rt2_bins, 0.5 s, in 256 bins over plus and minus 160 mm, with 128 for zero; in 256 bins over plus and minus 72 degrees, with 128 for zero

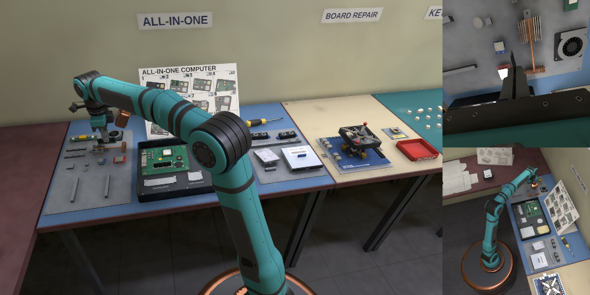R 579 571 95, 0 0 -100, 99 14 0, 2. Camera -293 213 786, 75 -8 -65, -7 -100 3

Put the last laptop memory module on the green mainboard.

0 103 40 127 128 128 128 255
